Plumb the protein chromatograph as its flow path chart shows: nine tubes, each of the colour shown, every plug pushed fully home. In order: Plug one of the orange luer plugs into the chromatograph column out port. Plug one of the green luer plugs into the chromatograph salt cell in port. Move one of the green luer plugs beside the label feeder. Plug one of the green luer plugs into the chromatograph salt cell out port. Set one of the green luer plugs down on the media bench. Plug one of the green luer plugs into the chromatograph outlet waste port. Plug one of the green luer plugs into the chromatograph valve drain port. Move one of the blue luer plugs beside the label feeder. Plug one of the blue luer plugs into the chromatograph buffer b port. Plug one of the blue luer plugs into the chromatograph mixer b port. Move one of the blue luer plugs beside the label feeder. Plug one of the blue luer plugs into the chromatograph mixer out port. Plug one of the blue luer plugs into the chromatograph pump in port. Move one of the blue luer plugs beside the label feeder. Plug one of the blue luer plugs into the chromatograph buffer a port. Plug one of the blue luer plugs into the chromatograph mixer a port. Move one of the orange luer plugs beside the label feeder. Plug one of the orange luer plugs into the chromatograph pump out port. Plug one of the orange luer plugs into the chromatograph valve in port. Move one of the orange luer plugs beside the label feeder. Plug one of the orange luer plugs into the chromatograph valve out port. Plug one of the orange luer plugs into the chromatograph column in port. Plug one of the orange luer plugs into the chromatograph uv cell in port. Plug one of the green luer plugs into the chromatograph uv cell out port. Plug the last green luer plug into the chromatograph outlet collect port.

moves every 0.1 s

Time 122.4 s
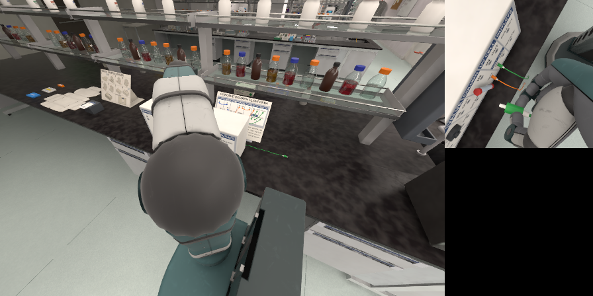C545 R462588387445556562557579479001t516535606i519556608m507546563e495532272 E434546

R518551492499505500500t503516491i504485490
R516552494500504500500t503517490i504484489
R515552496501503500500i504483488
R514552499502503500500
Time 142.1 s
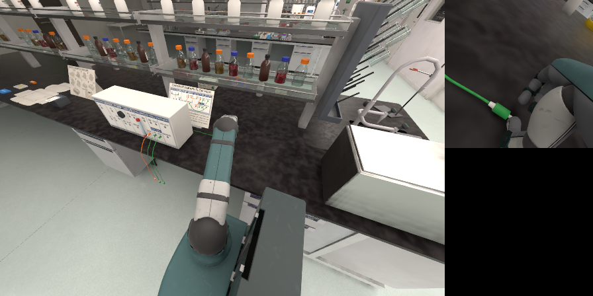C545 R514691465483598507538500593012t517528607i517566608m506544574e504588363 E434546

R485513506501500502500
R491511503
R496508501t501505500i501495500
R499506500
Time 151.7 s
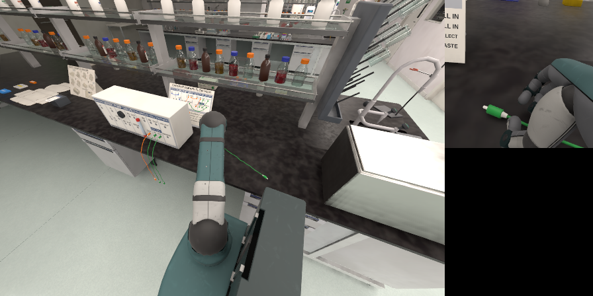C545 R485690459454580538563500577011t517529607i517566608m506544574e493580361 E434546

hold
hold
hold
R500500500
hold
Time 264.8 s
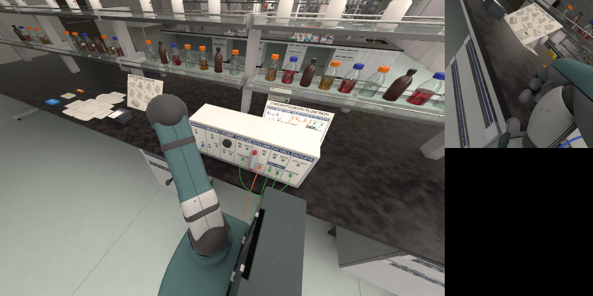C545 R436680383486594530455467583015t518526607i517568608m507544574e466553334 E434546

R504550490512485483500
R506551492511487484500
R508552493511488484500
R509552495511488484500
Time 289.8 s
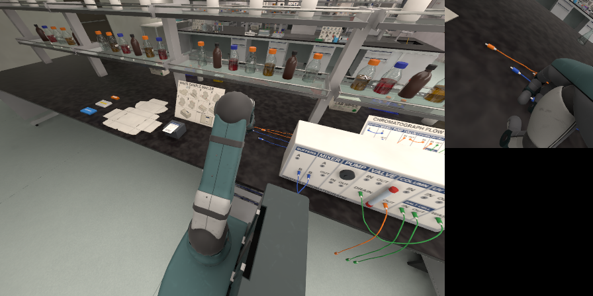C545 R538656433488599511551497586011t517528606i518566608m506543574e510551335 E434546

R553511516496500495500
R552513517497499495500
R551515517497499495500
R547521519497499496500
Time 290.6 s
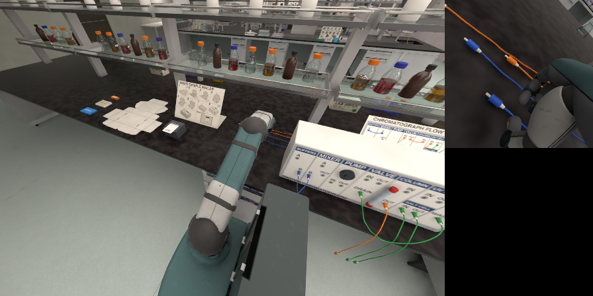C545 R574675450498600500549501587011t517528606i518566608m506543574e528582353 E434546

R508522512501500499500
R503511506
R500504502
hold
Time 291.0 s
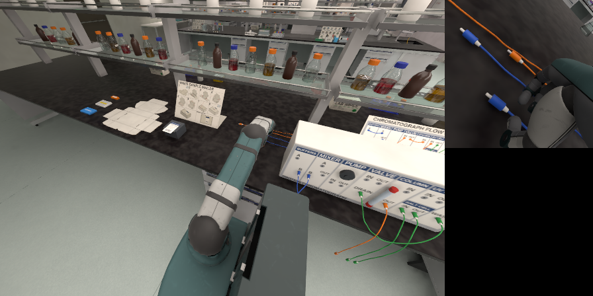C545 R576681453498600500549500587011t517528606i518566608m506543574e530590355 E434546

hold
hold
hold
R496504506501500501500
R493509511501501501500
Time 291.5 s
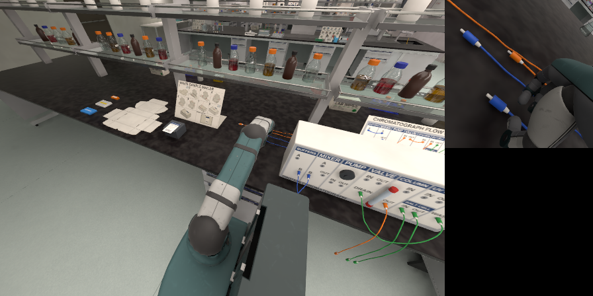C545 R576681454498600501549500587011t517528606i518566608m506543574e529590356 E434546

R493514510501501502500
R495514507
R498511503
R499508501t500504500i500495500
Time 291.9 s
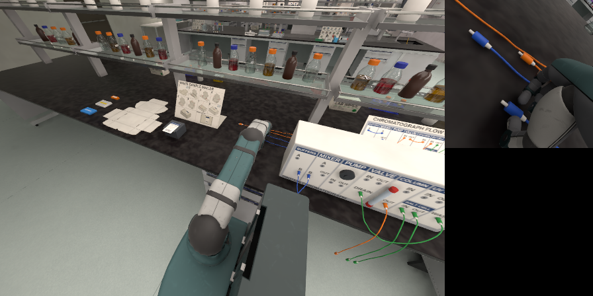C545 R574687457496600502550500587011t517528606i518566608m506543574e529596358 E434546

R500505500
R500505499
Rt500502500i500495500
hold
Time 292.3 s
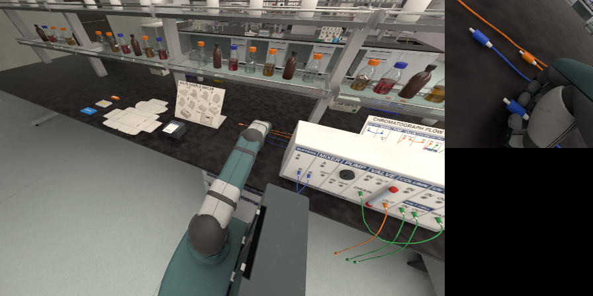C545 R574687458497600503550499587005t517532606i518562607m506543574e529597358 E434546

Rt500502500i500496500
Rt500503500i500496500
Ri500496500
R499504499t500499500i500500501
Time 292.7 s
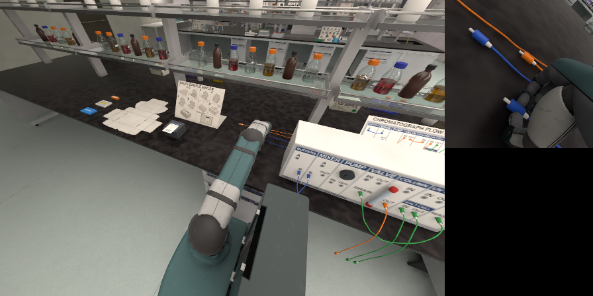C545 R574687458497600503550499587002t517534606i518559607m506543574e529597358 E434546

R499501499t501502498i501497498m500500499
R499497499t501506496i501493496m500500497
R499491499t502510495i502491495
R500486499m500500497
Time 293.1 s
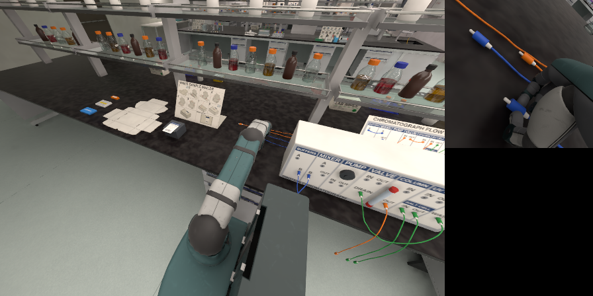C545 R573686457496600502550500587001t518535605i519558606m506543572e529595357 E434546

R500484499t501509497i502491496m500500497
R500484500m500500497
R500489501m500500497
R500496500t501509496m500500497
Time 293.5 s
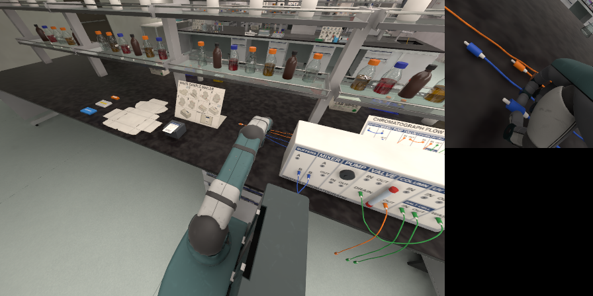C545 R573680457496600502550500587000t518535605i520557607m507543569e528592357 E434546

hold
Rm500500497
R500499500t502512494i501489494
R501494499501500500500t503516491i502485491m500501498
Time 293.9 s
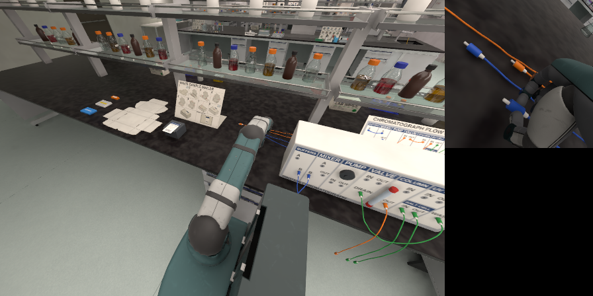C545 R574680457496600502550500587000t517535605i519557607m507544565e528592357 E434546

R501489498502500499500m500501498
R501484497503500499500t502517490i503484490
R501481497503500499500t502517491m500501499
R501479498503500499500
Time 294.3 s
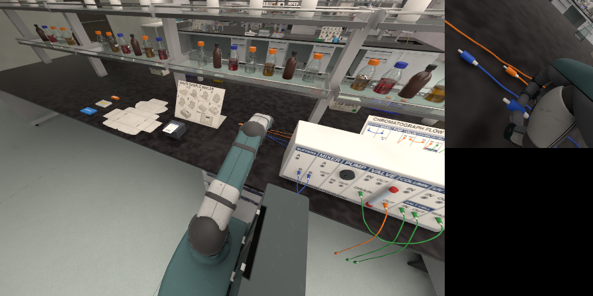C545 R574673456498600506550496587000t517536605i519557607m507545563e528586355 E434546

R501479497503500499500
R501476496503500498500
R502471496504500498500
R502466495505501498500
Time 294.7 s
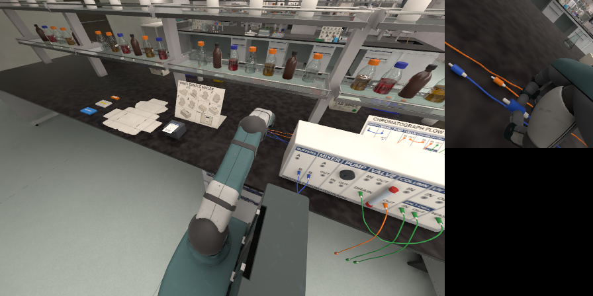C545 R575663455501599511550490586000t517536605i519557607m506545563e526577351 E434546

R502462495506501497500
R501460495506500497500
R501460495505500497500
R501460495505500497500
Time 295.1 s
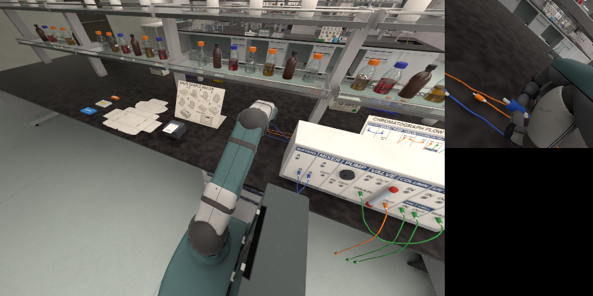C545 R576646453505598519550480584000t517536605i519557607m506545563e524566345 E434546

R500460496505500497500
R499459496506500497500
R499459496506500497500
R499460496505500498500
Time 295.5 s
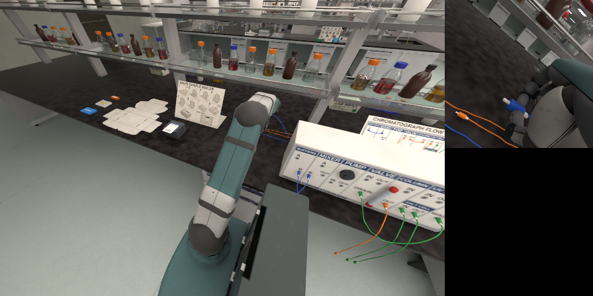C545 R576629452510596528549471582000t517536605i519557607m506545563e521558338 E434546

R498460497505500498500
R497460497505500497500
R496459497505500497500
R496459498505500498500
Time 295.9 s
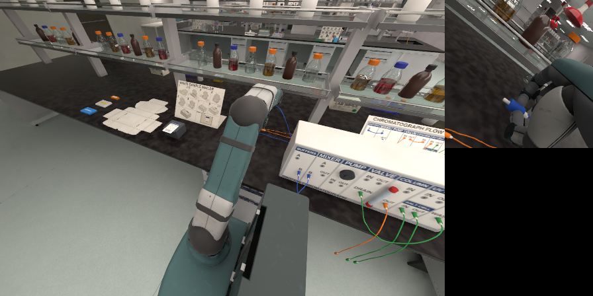C545 R575614451513593534548464580000t517536605i519557607m506545563e517551332 E434546

R496460498505500498500
R496460498505499497500
R495459498504499497500
R495459498504499498500
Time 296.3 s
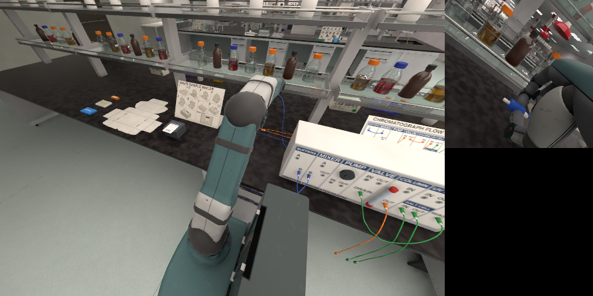C545 R573594450517589541546456577000t517536605i519557607m506545563e514547327 E434546

R495460498505499498500
R494461496505499498500
R493461494504499498500
R493465489503499498500
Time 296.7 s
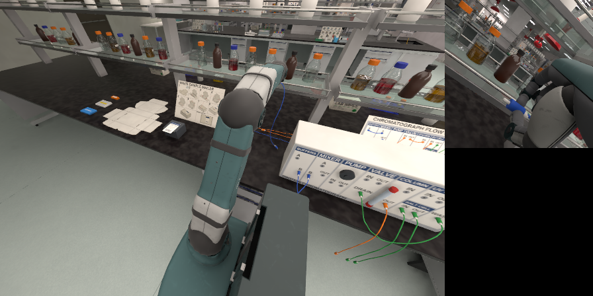C545 R570577449519586547544449574000t517536605i519557607m506545563e511543322 E434546

R492470484
R492475481500500499500
R492478480
R492480478499500499500
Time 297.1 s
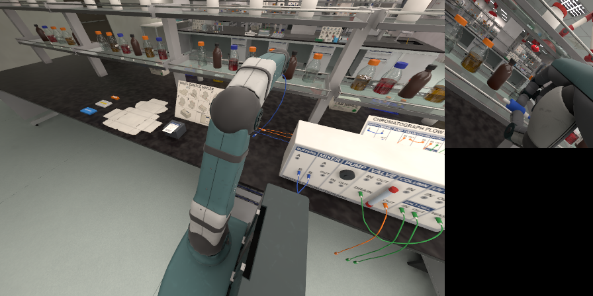C545 R567566441521585548543448574000t517536605i519557607m506545563e507538314 E434546

R492481476498500499500
R491485471497500500500
R490489467496500500500
R489493465495500501500
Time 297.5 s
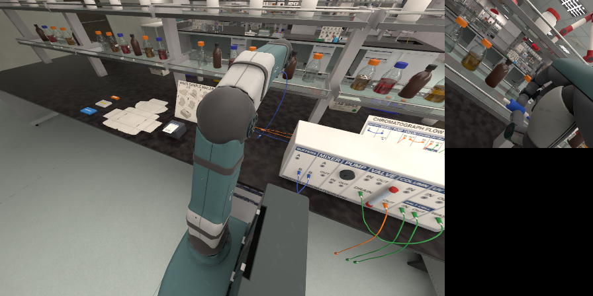C545 R563559429522586545542450575000t517536605i519557607m506545563e502534304 E434546

R489497463494501501500
R490500462493501501500
R490500461493501501500
R491500462494501502500
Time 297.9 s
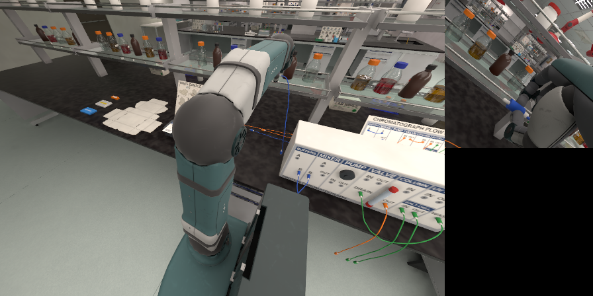C545 R559559413521590538544457579000t517536605i519557607m506545563e496532291 E434546

R491501465494501502500t504516491i503483489
R492501472495501501500
R494500478496500501500
R495500480496500501500
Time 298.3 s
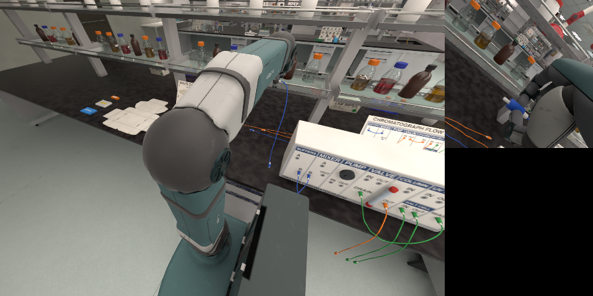C545 R555559400520593532545463581000t519536605i519557607m506545563e491531282 E434546

R495500481496500501500
R495501482496501501500
R496500484
R498500489498500501500
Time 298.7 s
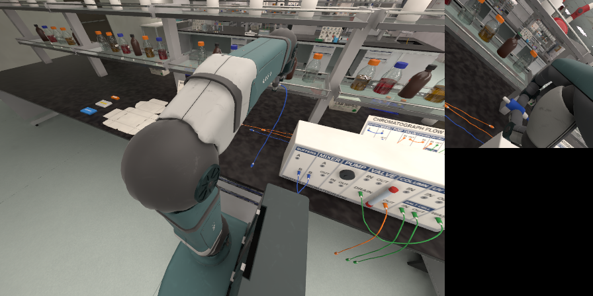C545 R553559392519594527546467582000t519536605i519557607m506545563e488532277 E434546

R499502494499500500500
R498513499501500500500
R497525502503500499500
R495535503506500498500
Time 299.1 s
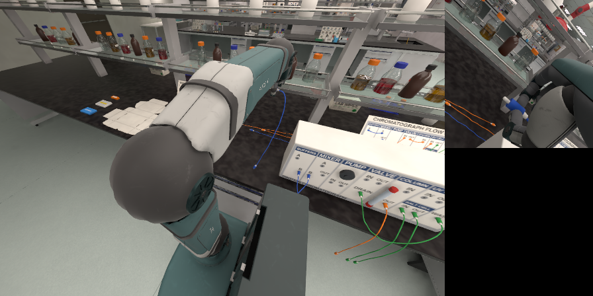C545 R552565391519594529546466582000t519536605i519557607m506545563e487532275 E434546

R494542504507499498500
R492546505507499498500
R490544507506499500500
R482538512504499506500
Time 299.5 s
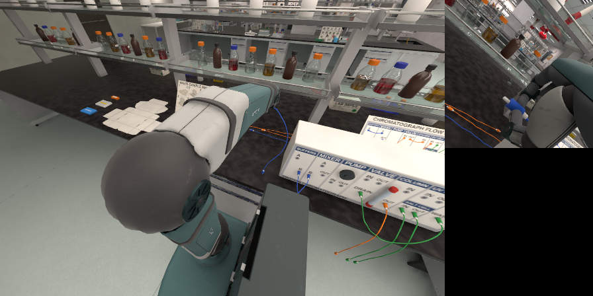C545 R549583393521590538545457578000t519536605i519557607m506545563e486532274 E434546

R474531518502499511500
R470528522500499513500
R471524522499499512500
R480514514499499508500
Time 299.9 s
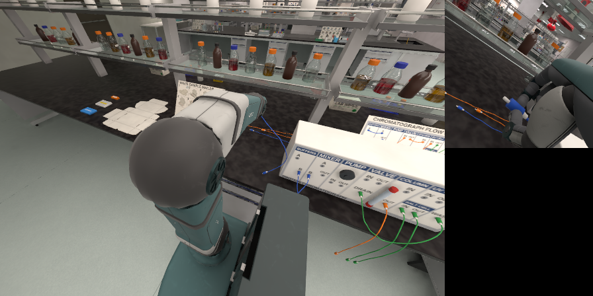C545 R538595401505592539550464579000t519536605i519557607m506545563e490531279 E434546

R491505505
hold
hold
hold
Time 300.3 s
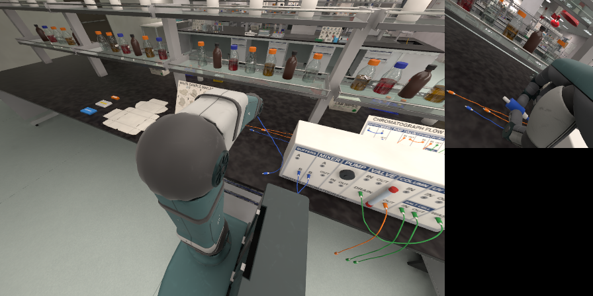C545 R535597403502592539551466579000t519536605i519557607m506545563e491531281 E434546

hold
Rt501516492
hold
hold
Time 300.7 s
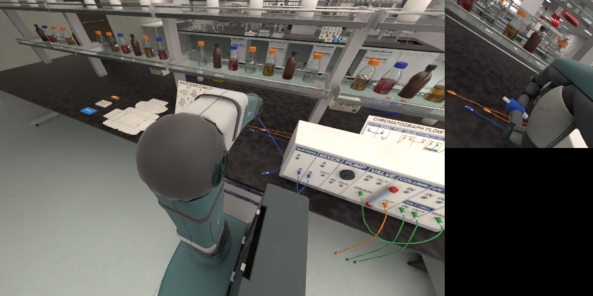C545 R535597403502592539551466579000t519536606i519557607m506545563e491531280 E434546

R488510510499500506500
R475521519498500511500
R469527524497500512500
R468527523497500512500
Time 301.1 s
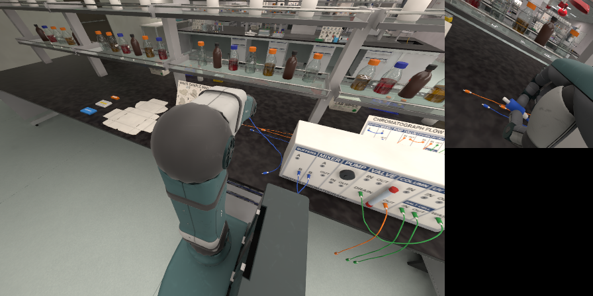C545 R527604409491593536554474580000t518536606i519557607m506545563e493531287 E434546

R468526522497500511500
R468527522497500511500
R468528522498500510500
R469529522499500509500
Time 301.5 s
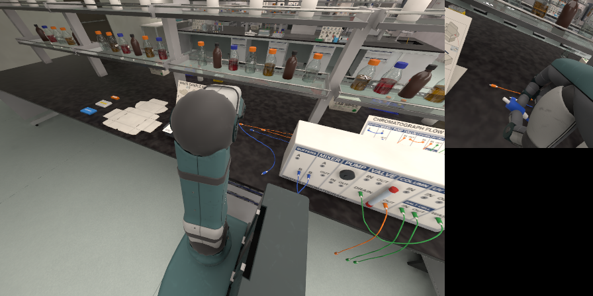C545 R513616418476592532558487581000t518536606i519557607m506545563e495533299 E434546

R469529521499500508500
R469529521499500508500
R469530521500500507500
R470530520500499506500
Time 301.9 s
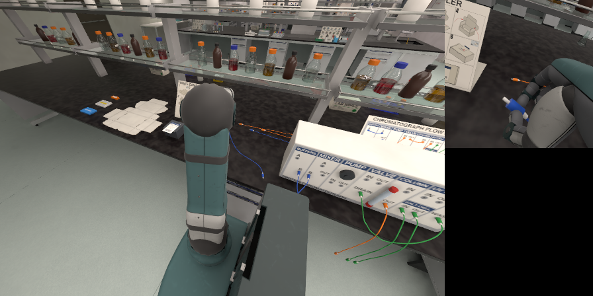C545 R500628427466589530559495581000t518536606i519557607m506545563e495536313 E434546

R471531520500499506500
R471532520501499505500
R471532519502499505500
R472532519503499505500
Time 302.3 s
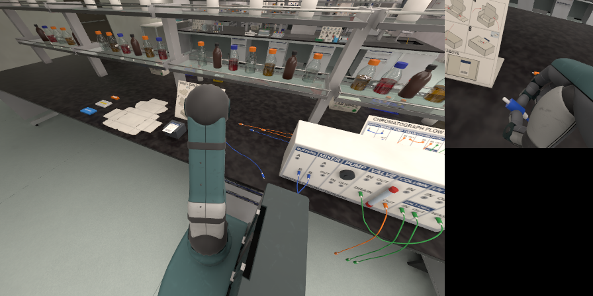C545 R488642435459586530558499582000t518536606i519557607m506545563e493543326 E434546

R472533518503499504500
R472533518503498504500
R473534518503499504500
R473533519503499504500
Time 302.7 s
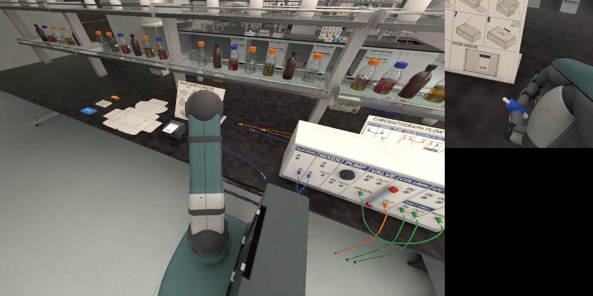C545 R476656443453582532556499583000t518536606i519557607m506545563e489552339 E434546

R473533519503499504500
R473533518503499504500
R474534518502499504500
R475535518502498503500
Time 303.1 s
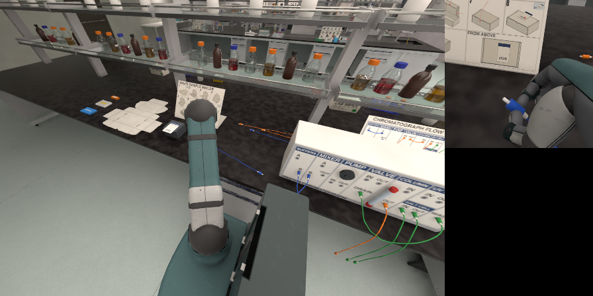C545 R465668450449579534555500584000t518536606i519557607m506545563e484564351 E434546

R476534517502498502500
R478533515501498502500
R484527512501498501500
R489519508t501513494i503487492
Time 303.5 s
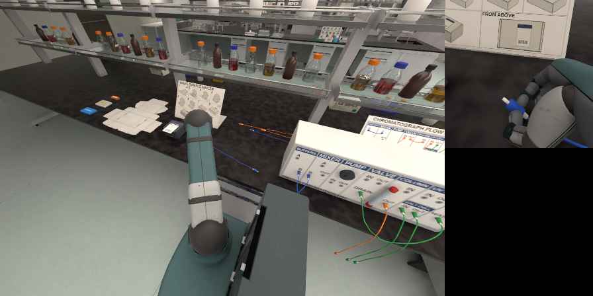C545 R455684458445577533552500586000t518536606i519557607m506545563e480578359 E434546

R495509504t500504498i501495497
R498503501t500499500i500501500
R500501500500500500500t501497501i500503500
Rt501495501i500505500
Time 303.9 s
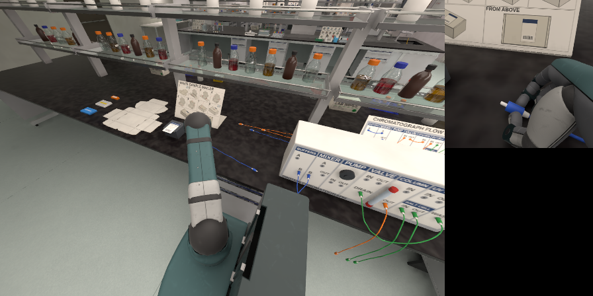C545 R453686459445577533551500586003t518534606i518558607m506545563e479581360 E434546

Rt500493500i499508500m500499505
Rt499494500m500499506
Rt499498499i499504500m500500506
Rm500500506
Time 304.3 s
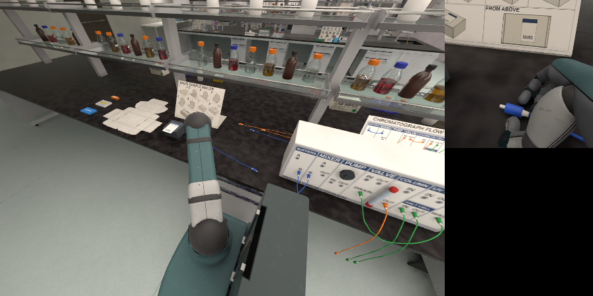C545 R453687459445577533551500586013t518527607i518566607m506544568e479581360 E434546

Rm500499505
Rt500501500m500499504
hold
R500499500
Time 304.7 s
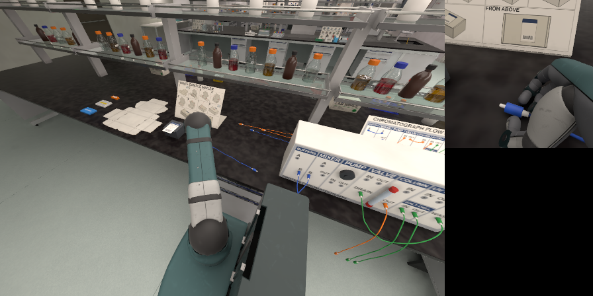C545 R453686459445577533551500586011t518528606i517566607m507543573e479581360 E434546

R500494500
R500489500
R504490497500500499500
R509493494499500498500
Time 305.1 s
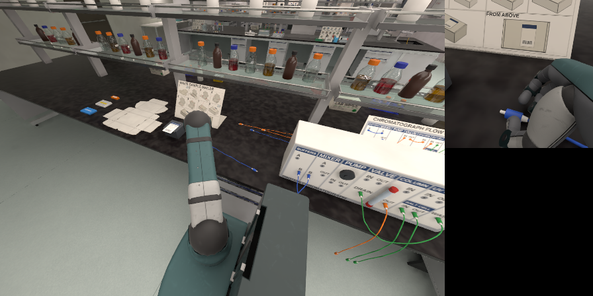C545 R454683458445577533551500586011t518528606i517566607m507543574e479578359 E434546

R511494492498500498500
R511494492499500498500
R511494492499500498500
R510495493
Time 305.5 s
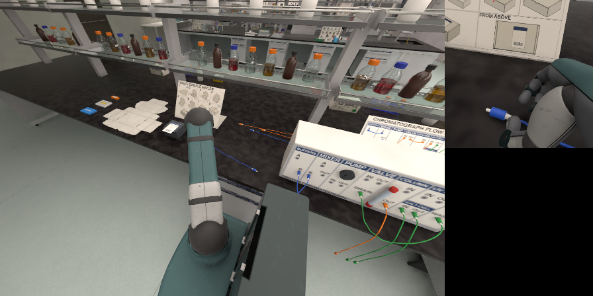C545 R459681455448579532551500586011t518528606i517566607m507543574e482574357 E434546

R506497496499500499500
hold
hold
hold
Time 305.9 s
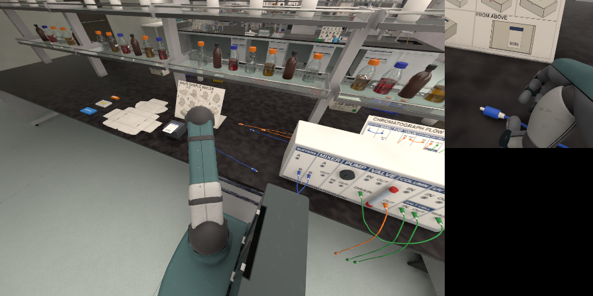C545 R460680454449580531552500586011t518528606i517566607m507543574e482572356 E434546

R493505506500499500500
R485511511500498500500
R483515512500498500500
R486514510500498500500
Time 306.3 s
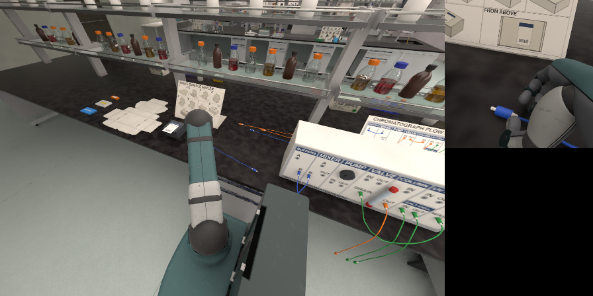C545 R456684457448580530550500587011t518528606i517566607m507543574e480577358 E434546

R492510506
R498507502t500505500i501495500
R500505500
R500506499
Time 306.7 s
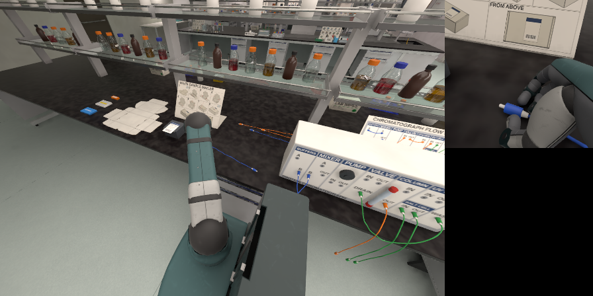C545 R453687459447580529549500587009t518529606i518564607m507543574e479581360 E434546

R500506500i500496500
Ri500496500
Rt499502500i500496501
Rt499503500i500496501
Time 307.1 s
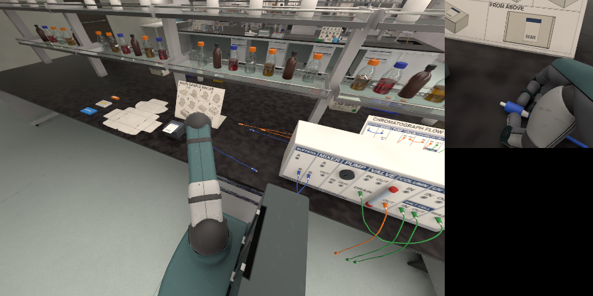C545 R453687459447580530549500587004t519532606i518560607m507543574e479581360 E434546

Rt498504500i500496501
Rt498501500i500495500
Rt499501499i500498499
Rt500505497i501495497m500500498
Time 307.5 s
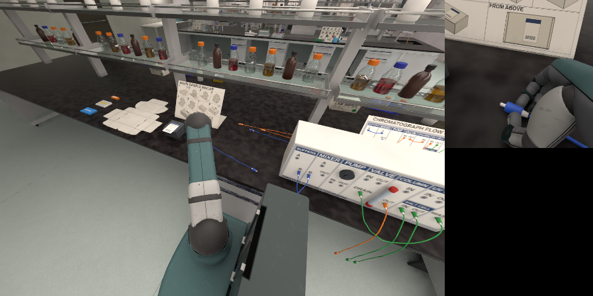C545 R454687460447580530549499587002t519533607i518558608m507543574e479581360 E434546

Rt500509496i502492496m500500497
Rt500509496m500500497
R500503498t500510496i502491496m500500497
R500496497t500515492i502486492m500500497
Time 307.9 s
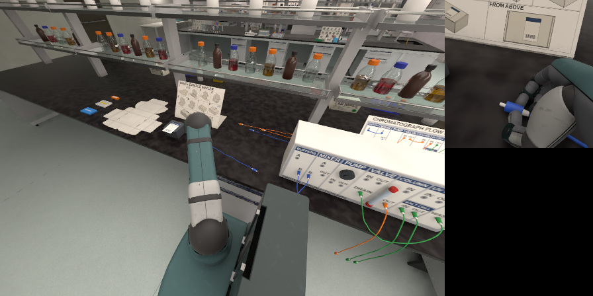C545 R454687459448580530549500587001t519535605i520557607m507544570e479581360 E434546

R501485495500501501500t501517491i502484490m500500497
R502471488502502503500t501516492i501485491m500500497
R502462480503503505500t501512494i501488494m500500497
R500461471503504507500t501508496i501491496m500500497
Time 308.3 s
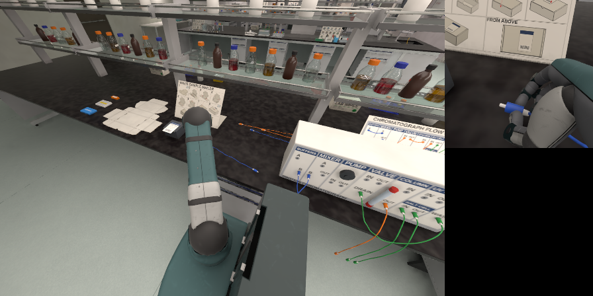C545 R454679455446578532551500586000t518535606i519557608m507544567e480571355 E434546

R498461465502505509500t502510495i502490494m500500497
R498462461503506511500t502512494i503488493
R497463459503506511500t502514492i503486491m500501498
R496464458503505511500t502516491i503485490
